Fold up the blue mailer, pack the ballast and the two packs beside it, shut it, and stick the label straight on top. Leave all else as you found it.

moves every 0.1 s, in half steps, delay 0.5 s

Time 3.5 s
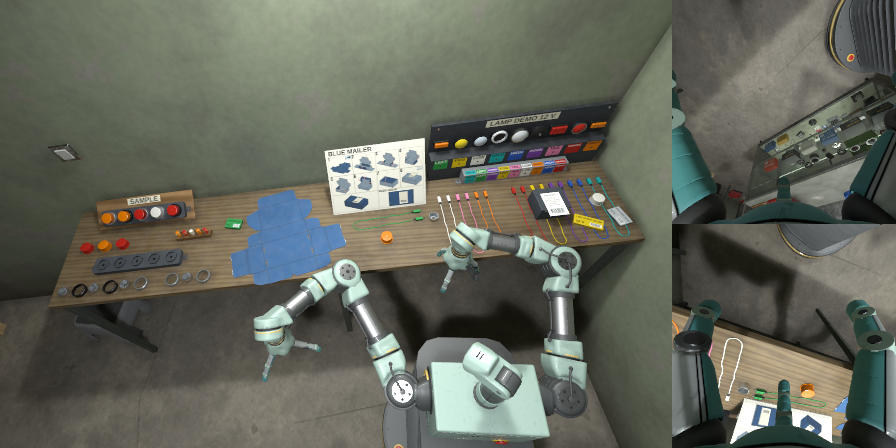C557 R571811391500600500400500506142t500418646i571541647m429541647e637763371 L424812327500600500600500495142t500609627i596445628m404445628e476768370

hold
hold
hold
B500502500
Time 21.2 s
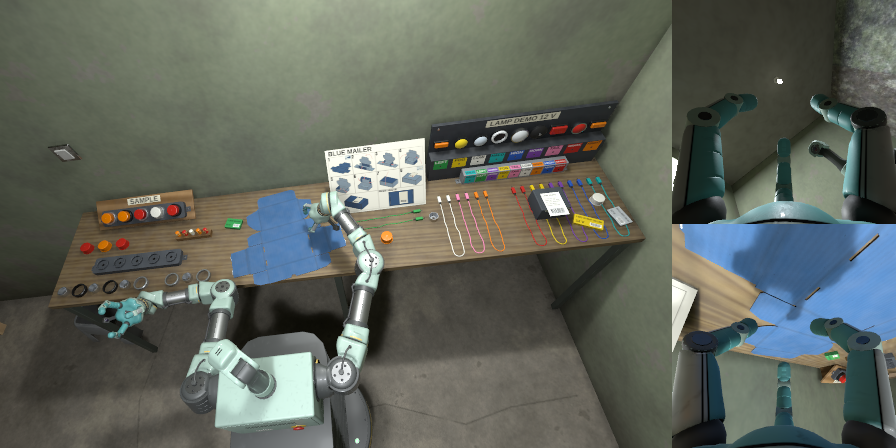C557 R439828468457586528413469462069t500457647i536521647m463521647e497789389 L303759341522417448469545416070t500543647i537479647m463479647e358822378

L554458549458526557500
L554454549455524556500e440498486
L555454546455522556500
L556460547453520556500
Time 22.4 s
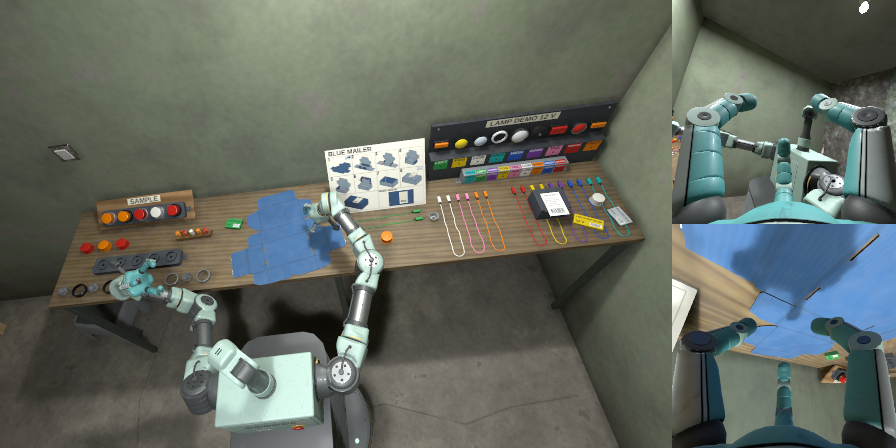C557 R439828468457586528413469462070t500457647i537521647m463521647e497789389 L330746368581443484444435448070t500543647i537479647m463479647e331828369

L540548566436492541500e453490474
L541558567436492541500
L545570569436492539500
L548582569435492537500
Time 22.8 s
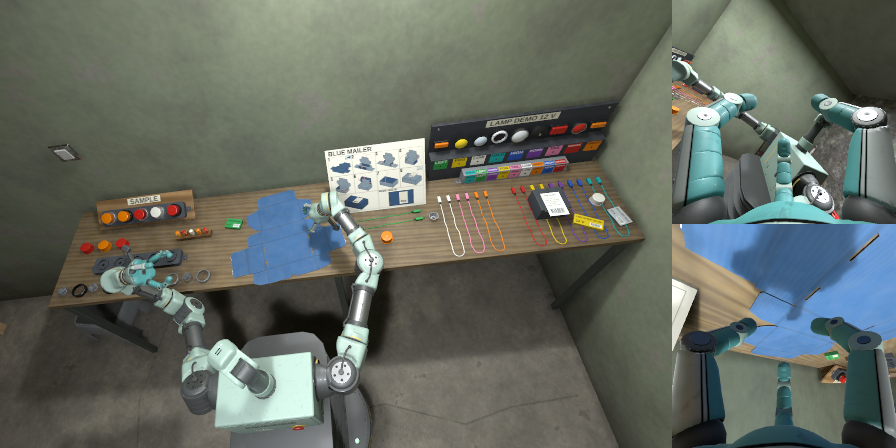C557 R439828468457586528413469462070t500457647i537521647m463521647e497789389 L337747379594465499466409475070t500543647i537479647m463479647e320824365

L554594570434490535500
L559602571435490537500e499506496
L568610569436488539500
L575616568439486542500
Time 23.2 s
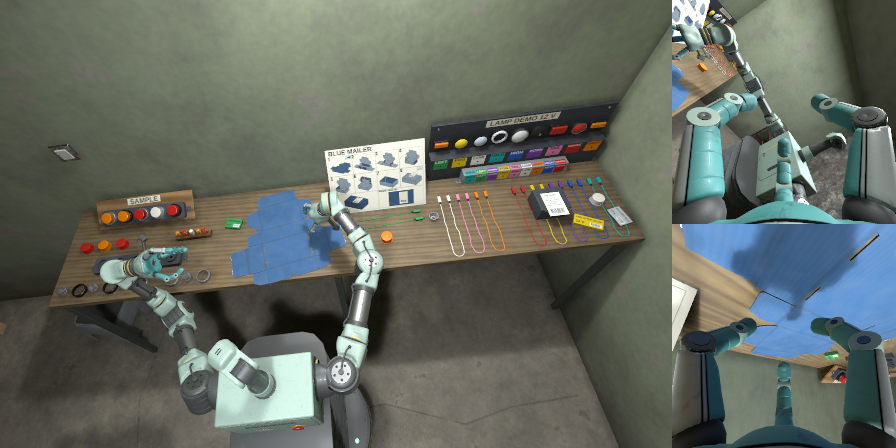C557 R439828468457586528413469462070t500457647i537521647m463521647e497789389 L344756390599490511489401510070t500543647i537479647m463479647e313822361

L578618568443482543500
L578616571448480547500
L573608572454474552500e529476530
L567602574461472557500e538466538
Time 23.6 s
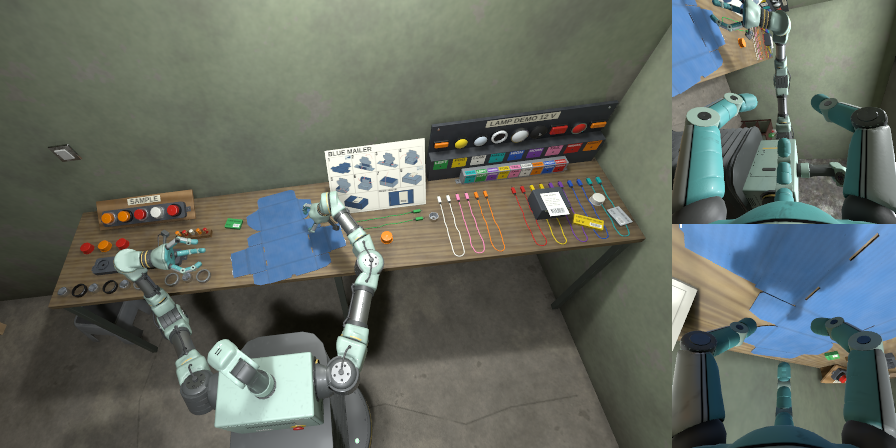C557 R439828468457586528413469462070t500457647i537521647m463521647e497789389 L352773403598515515507412546070t500543647i537479647m463479647e312823360

L557590577475466561500e533454538
L547576581490464564500e528444534
L534550583507464566500e521426532
L526528584517466566500e523414532
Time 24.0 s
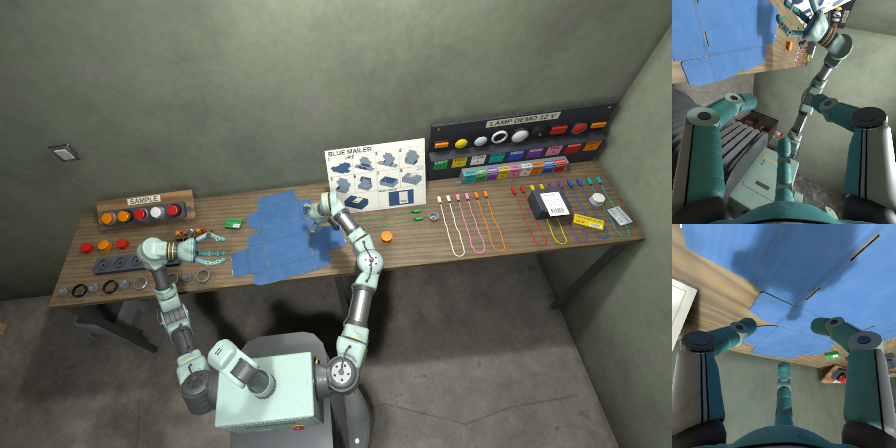C557 R439828468457586528413469462070t500457647i537521647m463521647e497789389 L365794415589543514520435574070t500543647i537479647m463479647e314822362

L522510585524470565500e523400528
L515502580528474560500e530406527
L509496557522482544500e525432518
L503496529e516466510
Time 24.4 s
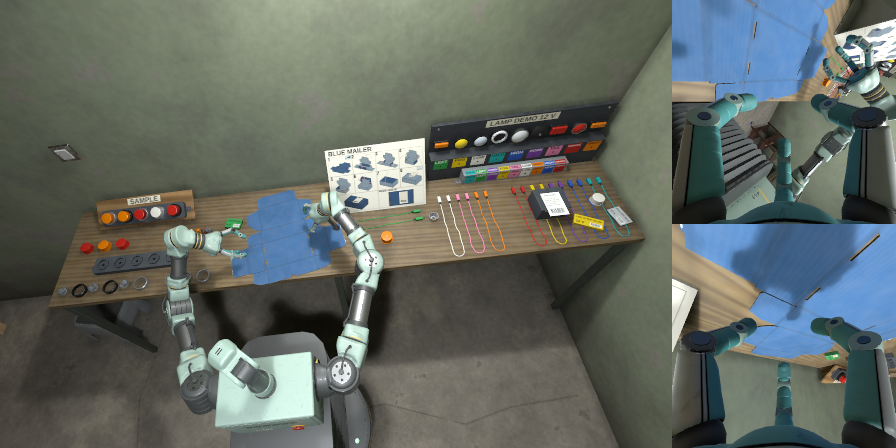C557 R439828468457586528413469462070t500457647i537521647m463521647e497789389 L373810429565573520524455586070t500543647i537479647m463479647e319813368

L501498507506496508500e505488503
hold
L499496498
hold
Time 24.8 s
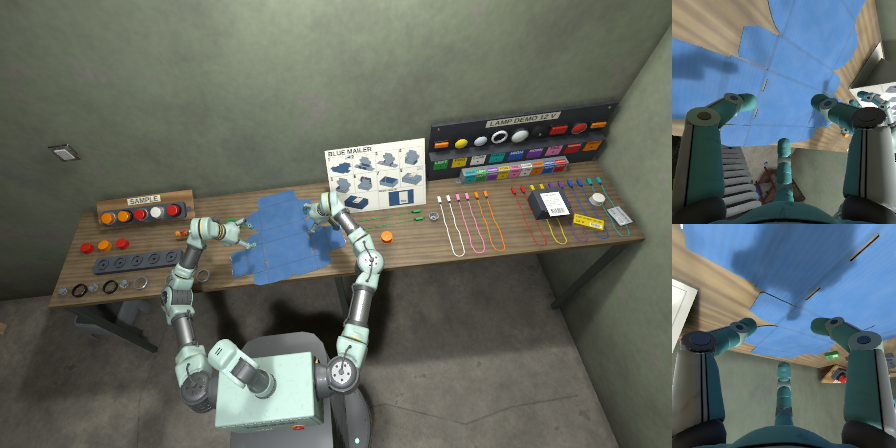C557 R439828468457586528413469462070t500457647i537521647m463521647e497789389 L375813444531587539526453585070t500543647i537479647m463479647e323798372

hold
hold
hold
R499498496
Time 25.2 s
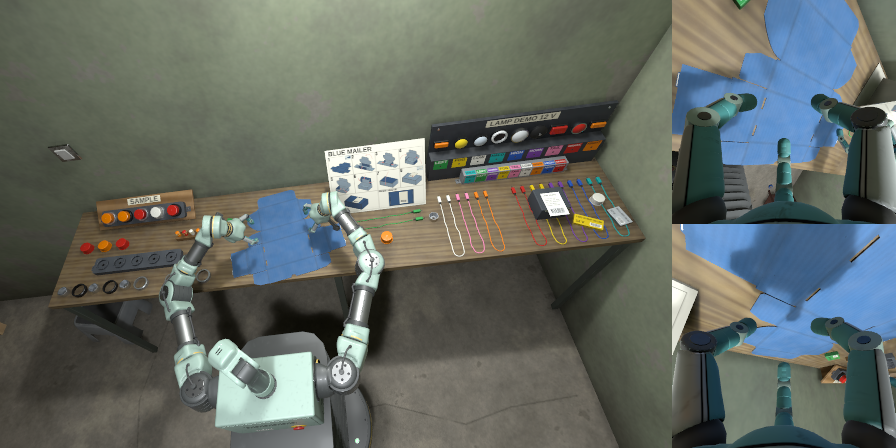C557 R439828468457586528413469462070t500457647i537521647m463521647e497789389 L375813446524587543527452583070t500543647i537479647m463479647e323796373

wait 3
R498540504 L488546507e495526497
R499580511 L474592518e486552488
R496594511 L466624525e487572487
R498570507 L469618525
R500536500 L478598518
L485576507
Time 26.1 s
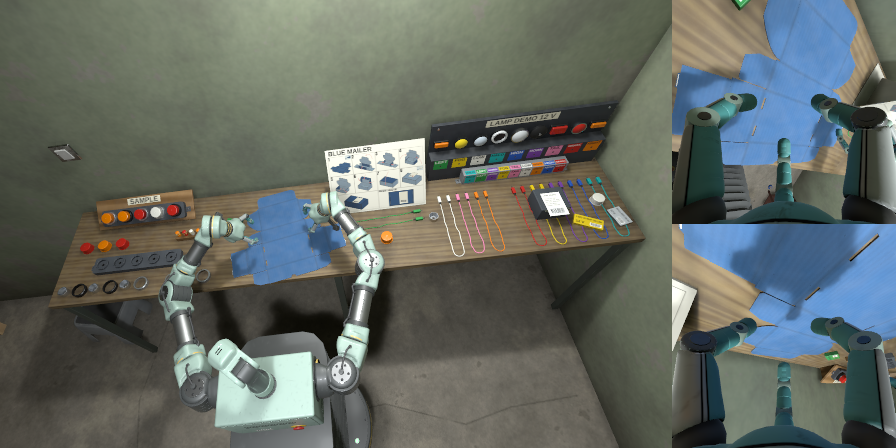C557 R439828468457586528413469462070t500457647i537521647m463521647e497790389 L375813446524587543527452583070t500543647i537479647m463479647e323796372

L494556502
R501506494500500500500 L497540500
L500522500
Rt500497501 L502510499
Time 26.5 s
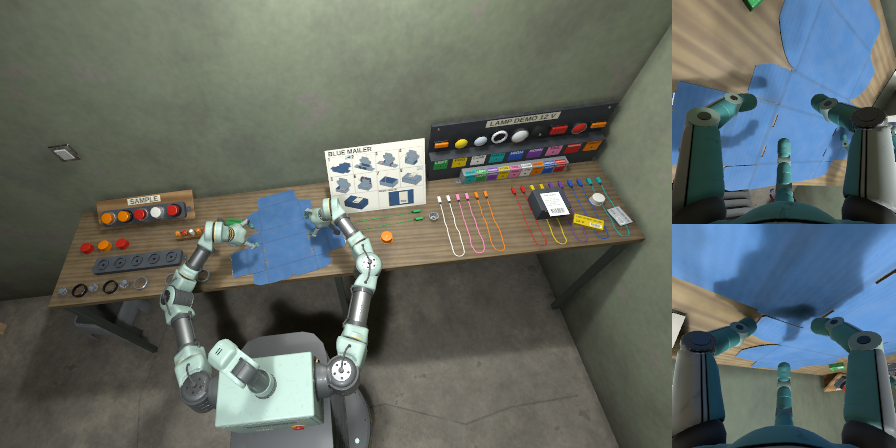C557 R438842470457586528413468462070t500457647i537521647m463521647e495797389 L370832450524587542527452584070t500543647i537479647m463479647e320808370

hold
Li501498500
Rt500497500 Li501497501
Rt500496500 Li501496501
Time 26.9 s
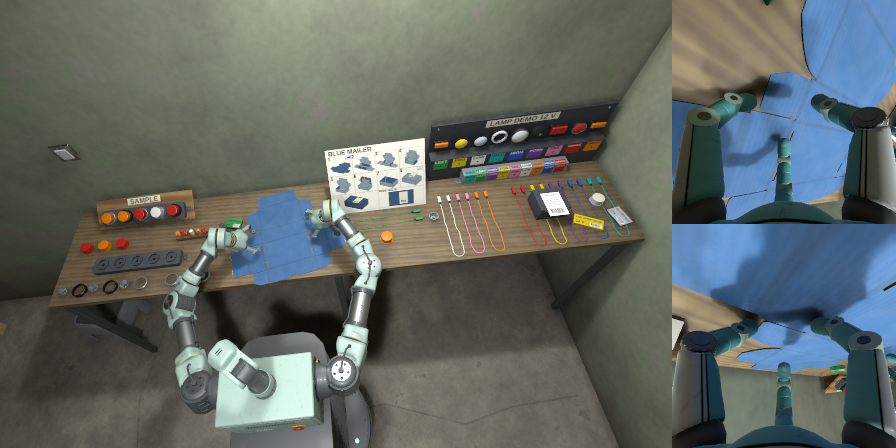C557 R439842470457586529413469462069t500459646i537521647m463521647e495797389 L369842451524587543526451583069t500543647i537479647m463479647e320813369

R497504490 L509500495
R492500481t500496501 L517496489i502496501
R493498459498504501500 L521494475499502498500i502495501
R496498431497506503500 L517496458499506498500
R503500411498510501500 L510496446499510498500
R506500403497512503500 L505498442499512498500i500496501
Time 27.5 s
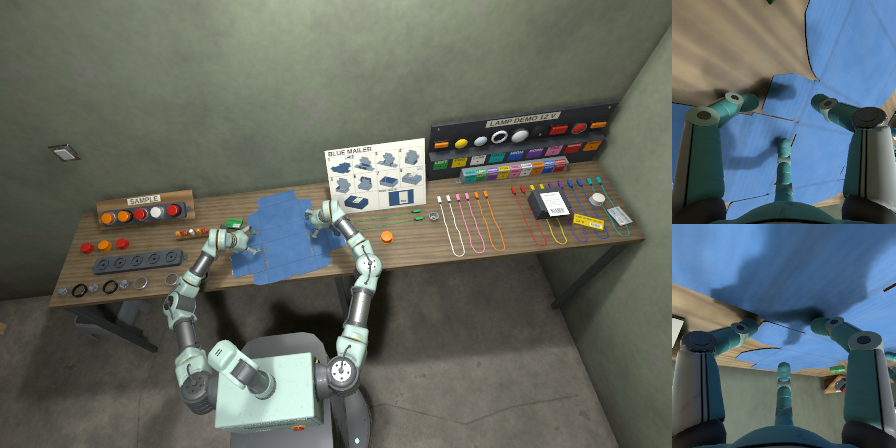C557 R438842470457586529413470462069t500458646i537521647m463521647e495797389 L369842451524587543527451583069t500543647i536481646m463479647e320813369

R506502405498512501500 L503498443499512498500i499496501
R507502413497512503500t500501500 L501500448499512498500
R506502421498512501500 L502500452499512498500i497497500
R504502428496512501500t500502500 L502500455499512498500
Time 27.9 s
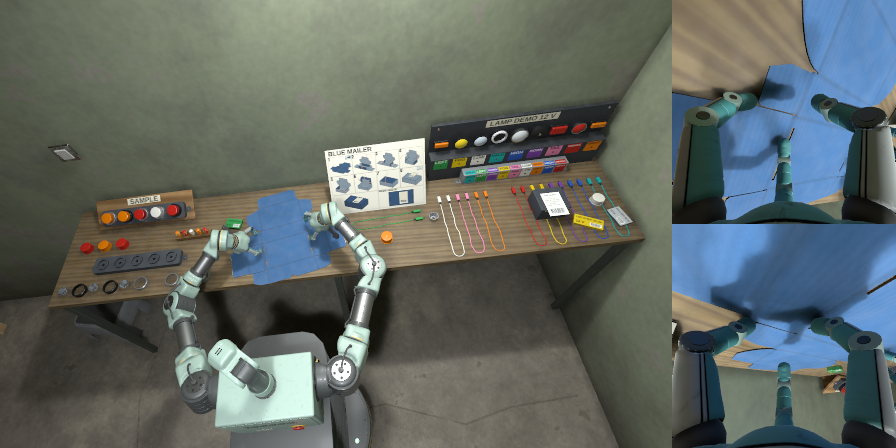C557 R438842464458586530412470463071t500455647i537521647m463521647e504798387 L371842448524587543528452583071t500543647i539479647m463479647e318813367

R503502436497512500500 L502500460499512498500i497497500e486514486
R502502442496512501500t500502500 L501500463499510498500i497497500
R503502449498510501500t500502500 L501500469499510498500
R502502455498508501500t500502500 L502500473i496498500
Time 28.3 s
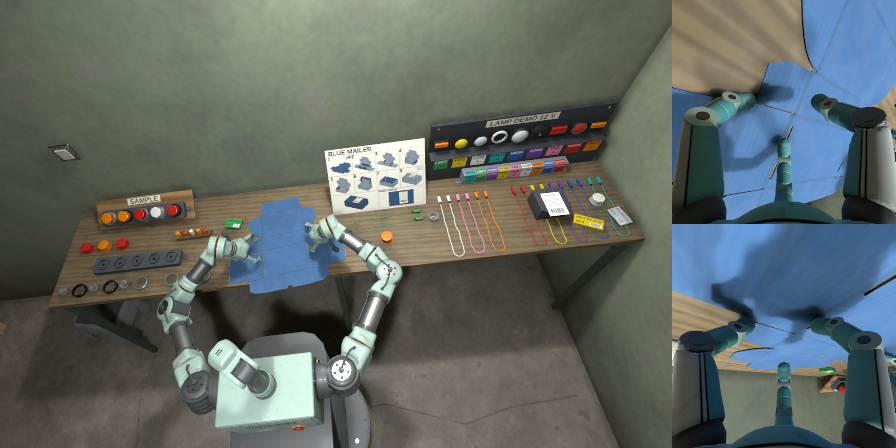C557 R439842449460585533410470469071t500455647i537521647m463521647e515799382 L372841439527587541534451581071t500543647i539478647m463479647e313814364

R501502466t500502500 L504500479499506498500
hold
Li496499500
R499500493t500502500 L502500496
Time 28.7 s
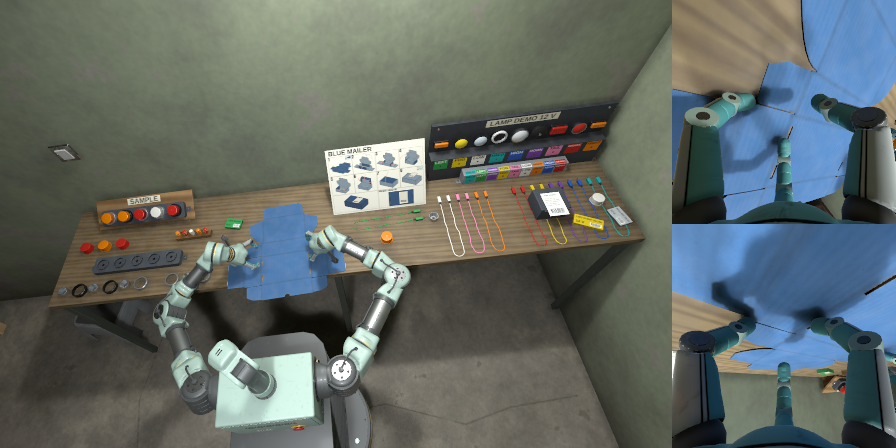C557 R440842440462586535408470476071t500456647i537521647m463521647e520800379 L372841433530587539539451578071t500543647i539477647m463479647e310816361

Li496499499
hold
R500498500 L502496499i495499499
R503492523 L500480500i495500500
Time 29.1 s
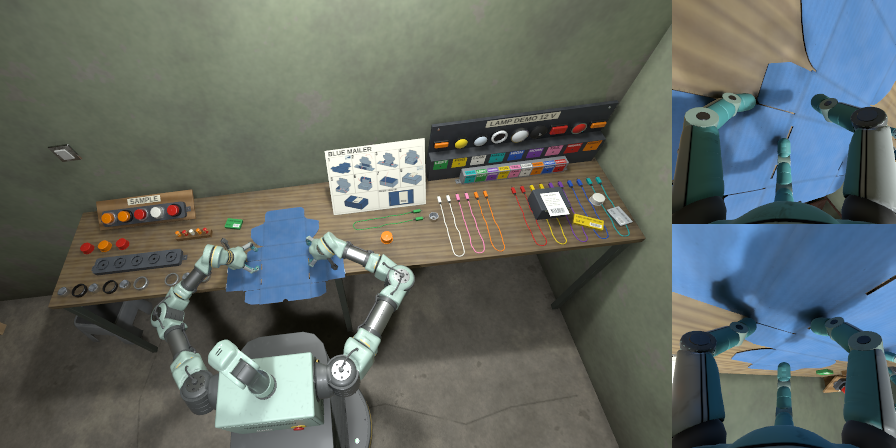C557 R440842435463586537407470478070t500456647i537521647m463521647e522800378 L372841430531587538541451577071t500543647i538477647m463479647e309816360

R506482549498500504500 L498464501499498498500t500496500i495502500m503502500
R508478568499496511500 L506462488487488490500t500495499i497504500m505503499
R508480571498492520500t500499500 L515474467477478480500t500487497i488509497m515509496
R505488567497490525500 L524486450466470473500t500497500i499503500m502501500
R504488566498488530500 L526494443462468469500t500497500i496503500m504502500
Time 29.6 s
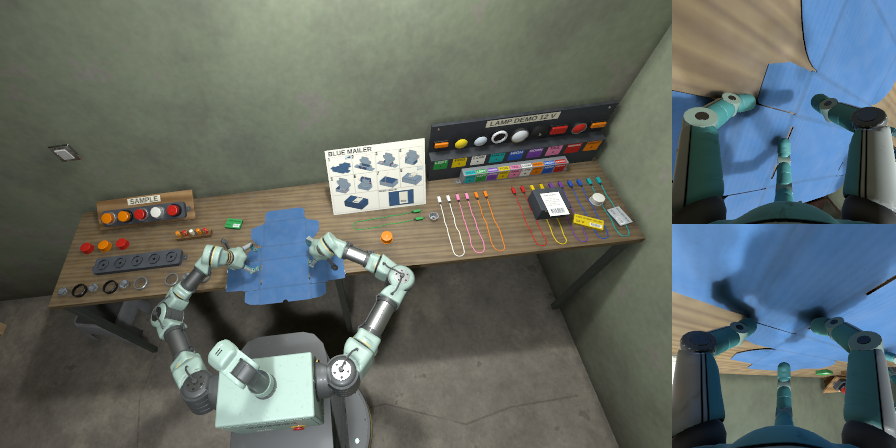C557 R440842435463586536407470478070t500457647i537521647m463521647e522800378 L372841430532587538541452577070t500543647i537477646m463479647e309816360

R503490564498488530500 L526496443461468470500t500488498i486509496m514508496
R504490563498488530500 L525500442459468469500t500497501i497502501m503501501
R502492560497488528500 L525498442459466469500t500498501i499501501m501501501
R501492558497488528500 L522500441459466469500t500499501i499501501m501501501
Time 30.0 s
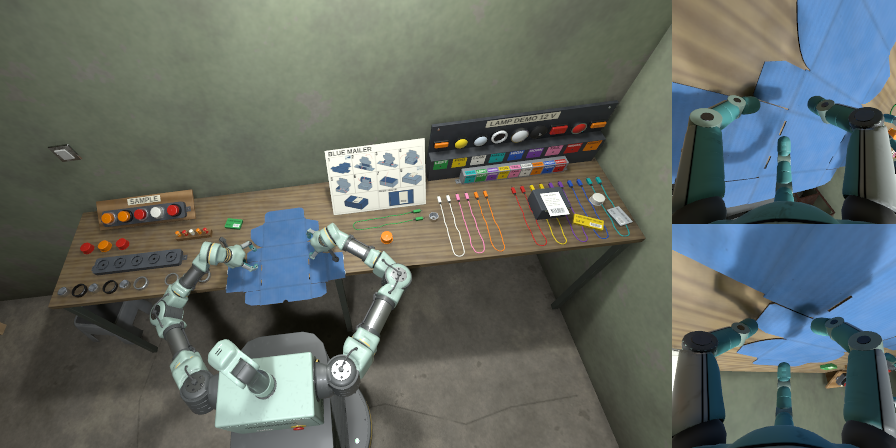C557 R441839446457584534410463476069t500458647i537521647m463521647e519801380 L373837427535588533532456584050t500534645i528483645m472484645e309814361

R498494555497488528500 L521502440461466470500t500487496i485509494m515509494e508556481
R497496551498490527500 L521504440461468470500t500496500i497501501m502501501
R498496532499492518500 L521506440461466470500t500498501i500500502m500500502
R500496516500496510500 L521506440459466469500t500500502i502499503m498499503
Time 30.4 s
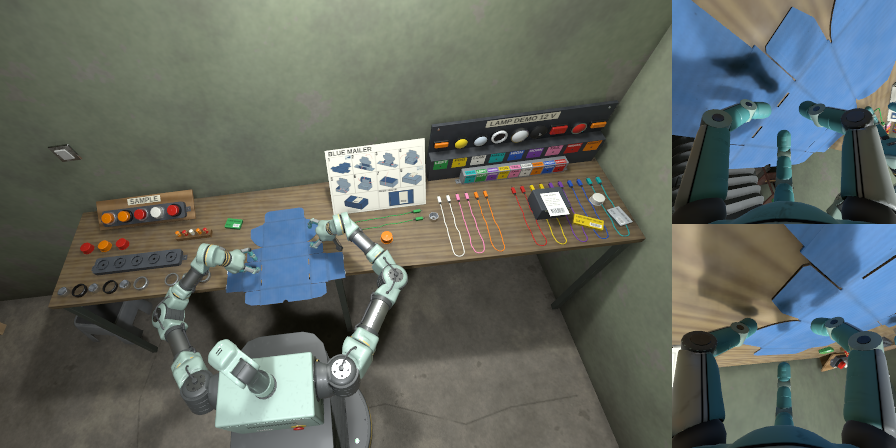C557 R441838457441576528420448471070t500457647i537521647m463521647e513805382 L378836418545587521509472596037t500528646i522487645m478487645e309819359

R500496503 L520506438459466469500i498501501m502501501
L521506437461468467500t500496501i497502501m503502501
L521508437462468469500t500496500i496502500m504502500
L521508440463468470500t500495500i496502500m504502500
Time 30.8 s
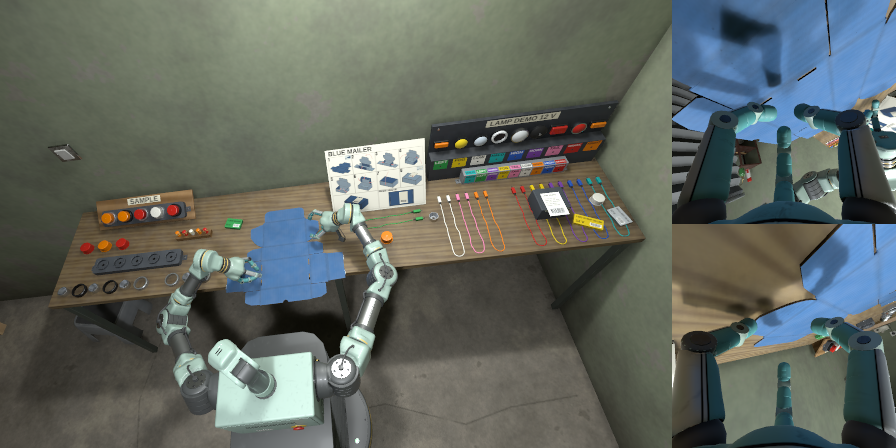C557 R440837466428566522431436467070t500457647i537521647m463521647e504806386 L382837408557581512486495599024t500522645i516491644m483491644e310829356

L515504455472478478500t500497499i496502498m504502498
Lt500489495i486508492m513508492
L502498490495496497500t500497499i496502498m504502498
Lt500492497i490506495m510506495
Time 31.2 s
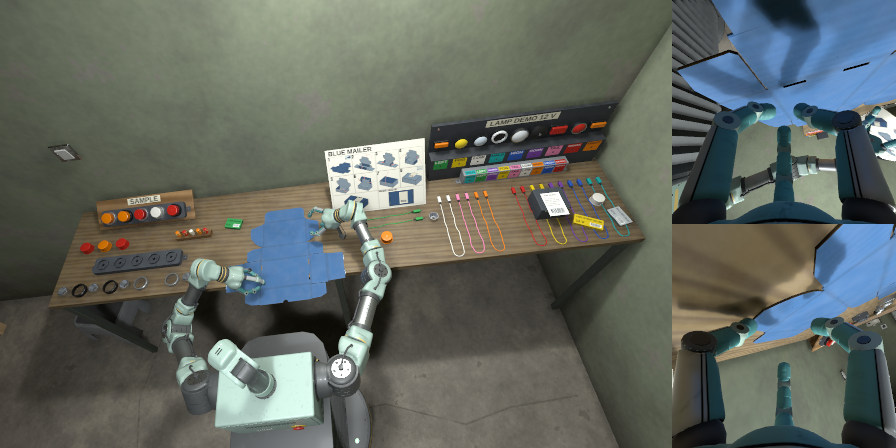C557 R440837468426564521433434466070t500457647i537521647m463521647e502805387 L386838398570572507469521593022t500520647i516491647m483491647e311841349

Lt500504503i506496504m495496504
Lt500498500i498501500m502501500
L500502497t500504502i506496503m495496503
L500510497
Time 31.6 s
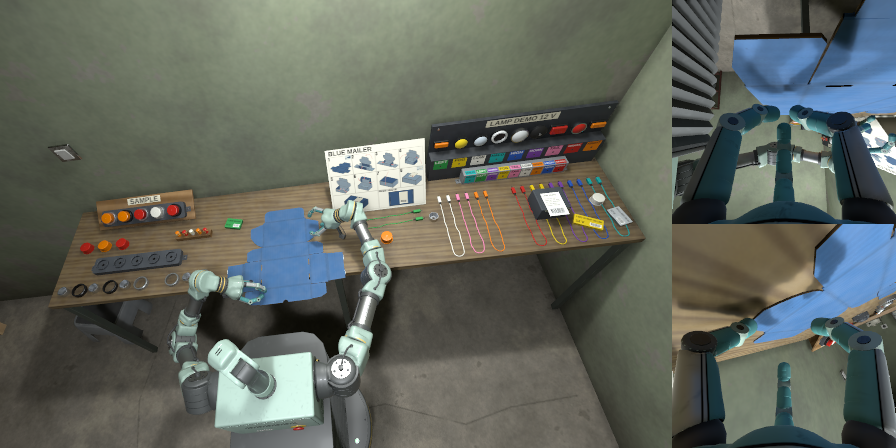C557 R440837468426564521433434466070t500457647i537521647m463521647e502805387 L388839391577564506462538584003t500512644i507496643m492496643e313847344

L502520496
L502524496m498499501
L503524495500498500500
L503524495m499500501
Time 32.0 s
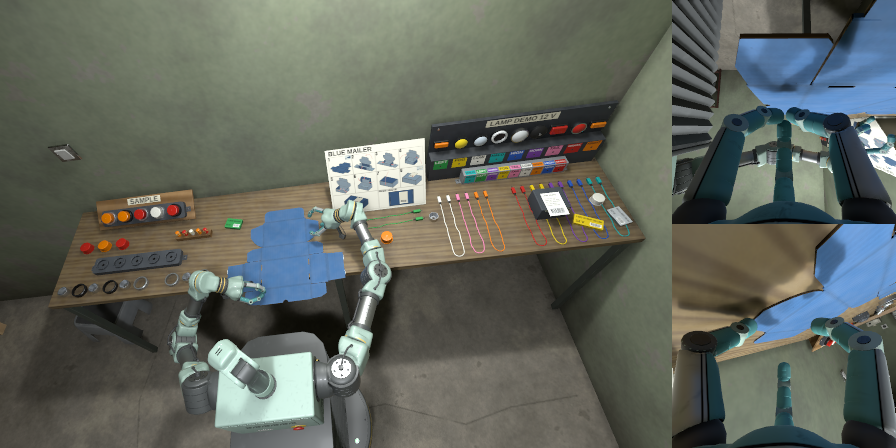C557 R440837468426564521433434466070t500457647i537521647m463521647e502805387 L388839391577564506461538584004t500511645i508496644m492495644e313847344

R492498496 L502520496
R477498493 L502512496
R461500493 Lt500501501
R453500492
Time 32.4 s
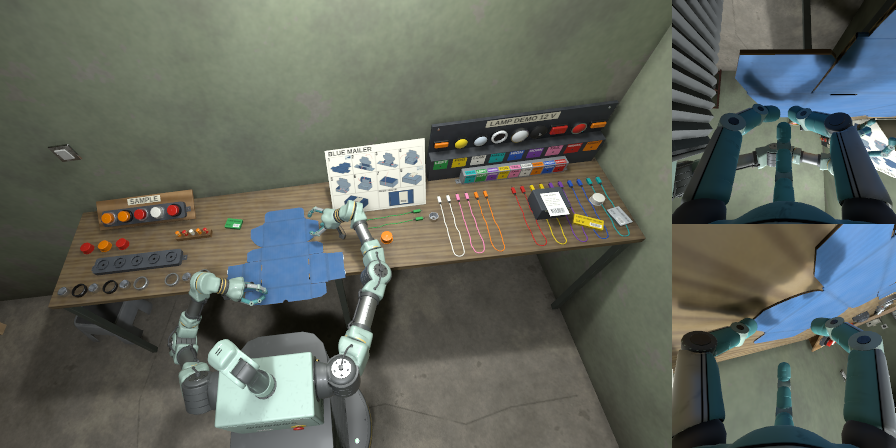C557 R440837468426564521433434466070t500457647i537521647m463521647e502805387 L389842391577564506461538584012t500514646i512493646m488493646e313849342

R448502493
R448500493
R458500493 L501488504
R475498494 L498470514
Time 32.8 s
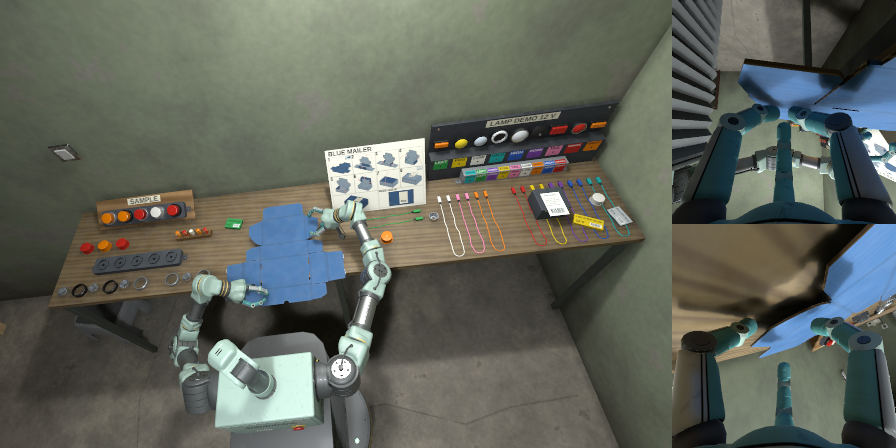C557 R438837467426564521433434466070t500457647i537521647m463521647e501806387 L389846390576564507461538583013t500514646i512493646m487493647e313851340

L498464527e510478535
L497472538
L497486551
L496492562
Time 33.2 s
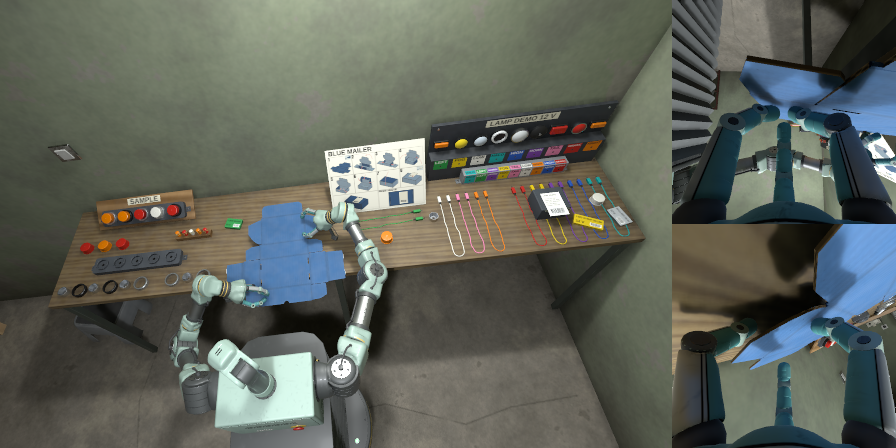C557 R430838467426564521433434466070t500457647i537521647m463521647e498807388 L389846390576564507461538583013t500514646i512493646m487493647e313851340

L494496572
L492496583
L495502573
L498510548
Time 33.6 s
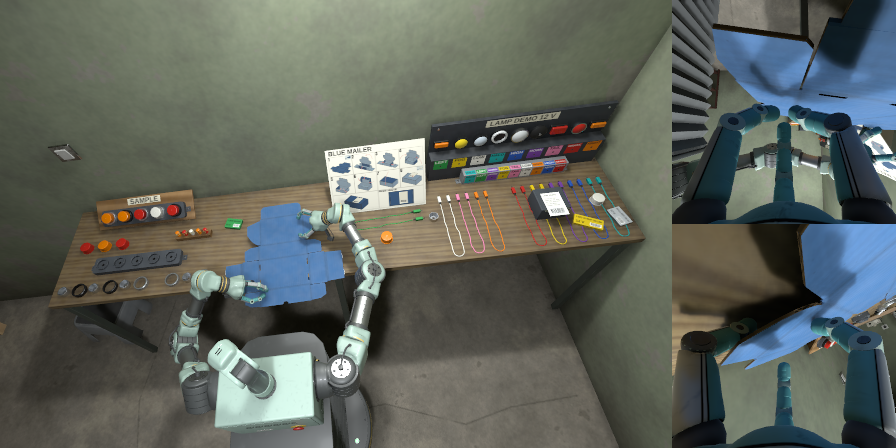C557 R428838466426564521433434466070t500457647i537521647m463521647e497807388 L388841395576564506461538583013t500515647i512493646m487493647e314847346

L499518518
L500522503
R499488496493506503500 L500520497
R497474500478516510500
